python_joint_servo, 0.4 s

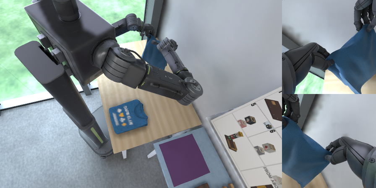R joints 53 50 -75 114 18 -58 73, 546 -144 1101, 23 13 -96, 97 8 25, 4, tips 11 35 103, 23 50 106, 3 53 106, -11 44 102, -23 45 91. L joints 22 7 -35 107 -1 -73 32, 543 10 1101, 22 -14 -96, -96 15 -24, 1, tips 16 -37 102, 17 -53 105, 3 -50 104, -11 -46 102, -23 -47 92. Torso joints 941. Base. Camera -135 -461 1803, 39 27 -88, 68 -72 9
right.servo_j([0.928, 0.878, -1.306, 1.997, 0.311, -1.010, 1.275])
right.gripper.move(0.004)
right.move_thumb(0.011, 0.035, 0.103)
right.move_index(0.023, 0.050, 0.106)
right.move_middle(0.003, 0.053, 0.106)
right.move_ring(-0.011, 0.044, 0.102)
right.move_little(-0.023, 0.045, 0.091)
left.servo_j([0.382, 0.130, -0.611, 1.874, -0.011, -1.272, 0.556])
left.gripper.move(0.001)
left.move_thumb(0.016, -0.037, 0.102)
left.move_index(0.017, -0.053, 0.105)
left.move_middle(0.003, -0.050, 0.104)
left.move_ring(-0.011, -0.046, 0.102)
left.move_little(-0.023, -0.047, 0.092)
torso.move(0.941)
base.move(0.000, 0.000, 0.000)

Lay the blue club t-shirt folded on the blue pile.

right.servo_j([0.925, 0.888, -1.304, 2.011, 0.306, -1.012, 1.280])
right.gripper.move(0.000)
right.move_thumb(0.017, 0.061, 0.089)
right.move_index(0.017, 0.033, 0.098)
right.move_middle(0.004, 0.041, 0.101)
right.move_ring(-0.011, 0.043, 0.102)
left.servo_j([0.377, 0.130, -0.614, 1.886, -0.018, -1.279, 0.558])
left.gripper.move(0.000)
left.move_thumb(0.016, -0.058, 0.090)
left.move_index(0.017, -0.034, 0.098)
left.move_middle(0.003, -0.044, 0.101)
base.move(-0.006, -0.001, -0.014)
